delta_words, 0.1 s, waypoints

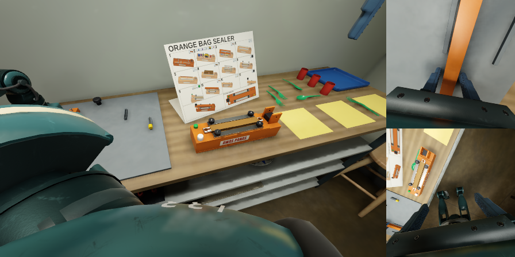R 270 46 198, 0 100 0, 82 0 -57, 110. L -477 396 350, 0 100 -1, -96 0 -27, 46. Base. Head 34 46. Camera 430, 0 72 70, 100 0 0

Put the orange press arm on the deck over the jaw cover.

R right 0 L down 4 tipleft 1 close 40 B500500500 E498498
